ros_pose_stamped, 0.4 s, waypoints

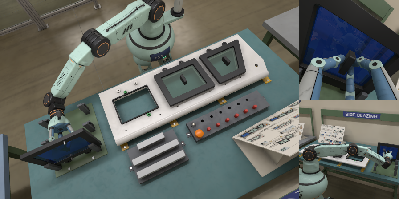R 455 -655 134, 100 -2 0, -2 -100 0, 10, tips 0 -18 145, 6 8 142, -7 8 142. Base. Camera 809 -328 866, -46 11 -88, 43 90 -11
pose: {position: {x: 0.4549, y: -0.6549, z: 0.1340}, orientation: {x: 0.706, y: -0.007, z: 0.708, w: 0.006}}
gripper: {position: 0.0098}
thumb: {thumb_x: 0.0000, thumb_y: -0.0184, thumb_z: 0.1450}
index: {index_x: 0.0056, index_y: 0.0080, index_z: 0.1417}
middle: {middle_x: -0.0069, middle_y: 0.0080, middle_z: 0.1418}
base: {forward: 0.0000, left: 0.0000, turn_left: 0.000}

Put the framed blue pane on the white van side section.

pose: {position: {x: 0.4549, y: -0.6549, z: 0.1490}, orientation: {x: 0.707, y: -0.009, z: 0.707, w: 0.007}}
gripper: {position: 0.0245}
thumb: {thumb_x: 0.0000, thumb_y: 0.0153, thumb_z: 0.1216}
index: {index_x: -0.0172, index_y: -0.0162, index_z: 0.1176}
middle: {middle_x: 0.0161, middle_y: -0.0151, middle_z: 0.1176}
